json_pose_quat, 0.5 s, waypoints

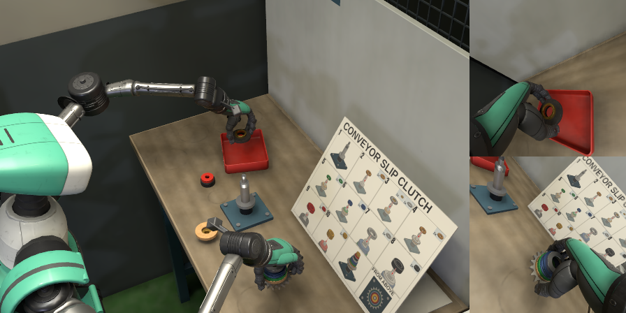R 543 -247 72, 0 0 -100, 94 34 0, 69, tips 15 6 125, 22 91 125, 3 90 126, -12 84 122, -28 86 109. L 687 253 82, -1 0 -100, -94 -34 1, 53, tips 15 -12 124, 24 -80 125, 6 -80 125, -10 -43 57, -22 -41 51. Base. Camera 180 -1015 1117, 28 72 -63, 91 -40 -6
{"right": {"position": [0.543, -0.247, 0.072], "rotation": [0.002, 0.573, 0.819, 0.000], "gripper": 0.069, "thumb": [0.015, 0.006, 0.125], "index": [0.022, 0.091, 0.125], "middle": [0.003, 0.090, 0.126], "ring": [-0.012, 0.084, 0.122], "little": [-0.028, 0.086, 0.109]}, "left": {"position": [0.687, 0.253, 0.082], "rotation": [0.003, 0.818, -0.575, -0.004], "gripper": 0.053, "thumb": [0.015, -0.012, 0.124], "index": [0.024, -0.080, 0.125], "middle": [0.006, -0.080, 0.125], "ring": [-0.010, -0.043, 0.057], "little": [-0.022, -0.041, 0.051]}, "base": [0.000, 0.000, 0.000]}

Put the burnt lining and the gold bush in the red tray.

{"right": {"position": [0.543, -0.248, 0.074], "gripper": 0.055, "thumb": [0.016, 0.042, 0.119], "index": [0.021, 0.067, 0.124], "middle": [0.005, 0.077, 0.124]}, "left": {"position": [0.688, 0.257, 0.068], "rotation": [0.002, 0.819, -0.574, -0.003], "gripper": 0.038, "thumb": [0.016, -0.027, 0.123], "index": [0.023, -0.072, 0.124], "middle": [0.006, -0.073, 0.124], "ring": [-0.010, -0.043, 0.056]}}
